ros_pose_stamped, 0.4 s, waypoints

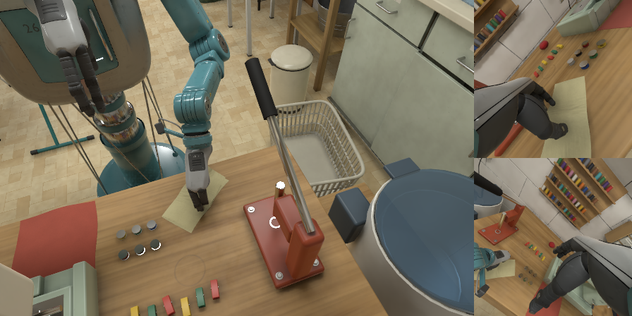R 458 89 344, 0 0 -100, 100 0 0, 96, tips 15 -12 123, 21 106 124, 4 106 125. L 520 208 15, 1 0 -100, -98 21 -1, 29, tips 15 -17 124, 15 -76 125, 6 -44 75. Camera 919 192 646, -60 17 -78, 33 94 -4
right_pose: {position: {x: 0.4577, y: 0.0885, z: 0.3437}, orientation: {x: -0.707, y: -0.708, z: 0.001, w: 0.001}}
right_gripper: {position: 0.0960}
right_thumb: {thumb_x: 0.0150, thumb_y: -0.0120, thumb_z: 0.1231}
right_index: {index_x: 0.0212, index_y: 0.1056, index_z: 0.1243}
right_middle: {middle_x: 0.0040, middle_y: 0.1063, middle_z: 0.1253}
left_pose: {position: {x: 0.5201, y: 0.2077, z: 0.0149}, orientation: {x: -0.628, y: 0.778, z: -0.003, w: 0.004}}
left_gripper: {position: 0.0285}
left_thumb: {thumb_x: 0.0152, thumb_y: -0.0166, thumb_z: 0.1239}
left_index: {index_x: 0.0152, index_y: -0.0764, index_z: 0.1249}
left_middle: {middle_x: 0.0064, middle_y: -0.0438, middle_z: 0.0746}

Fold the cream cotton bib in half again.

right_pose: {position: {x: 0.4580, y: 0.0888, z: 0.3436}, orientation: {x: -0.707, y: -0.708, z: 0.001, w: 0.001}}
left_pose: {position: {x: 0.5078, y: 0.2104, z: 0.0099}, orientation: {x: -0.735, y: 0.678, z: 0.001, w: 0.002}}
left_gripper: {position: 0.0299}
left_thumb: {thumb_x: 0.0163, thumb_y: -0.0149, thumb_z: 0.1242}
left_index: {index_x: 0.0152, index_y: -0.0758, index_z: 0.1253}
left_middle: {middle_x: 0.0064, middle_y: -0.0439, middle_z: 0.0747}
